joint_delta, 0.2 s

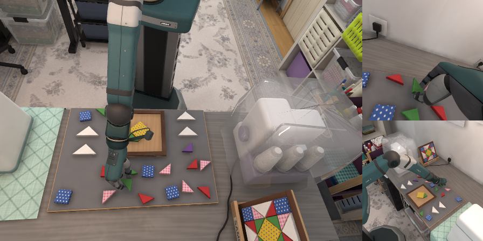R joints -10 63 80 -3 26, 737 151 60, 5 27 -96, 98 -18 0, 7, tips 15 31 124, 15 64 126, 7 44 69. Torso joints 642. Base. Camera 937 280 782, -56 -1 -83, -23 96 14

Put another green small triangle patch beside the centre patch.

R497438616446499493t500506499i501495499m500500500 B500500500
